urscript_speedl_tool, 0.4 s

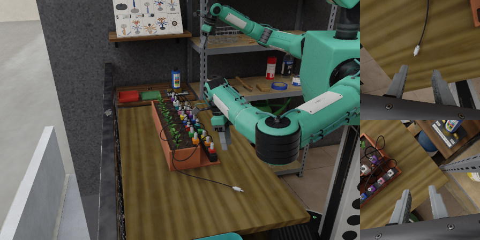R 118 365 1661, -28 95 14, 31 -5 95, 30. L 158 569 927, 18 97 -18, 40 10 91, 40. Base. Camera 1569, -1 45 89, 100 2 0

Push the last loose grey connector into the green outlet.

speedl(in_tool([0.000, 0.000, 0.000, 0.00, 0.00, 0.00]), a=5) # right
rq_move(186) # right
speedl(in_tool([-0.023, -0.027, 0.215, 0.00, -0.69, 0.28]), a=5) # left
rq_move(162) # left
set_base([0.000, 0.000, 0.000])
